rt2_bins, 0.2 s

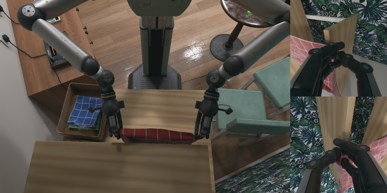R 694 -183 1159, 86 18 -48, -48 -9 -87, 0, tips 0 -5 145, 23 -1 144, 0 12 149, -23 -5 145. L 697 180 1170, 85 -19 -50, 48 -11 87, 0, tips 0 6 144, 23 3 144, 0 -7 149, -23 2 144. Base. Camera 871 -33 2008, -38 -3 -93, -2 100 -3

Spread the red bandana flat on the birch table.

0 130 128 113 128 130 123 255 128 128 128 128 128 128 128 128 128 128 128 128 129 128 115 130 129 132 255 128 128 128 128 128 128 128 128 128 128 128 128 128 128 128
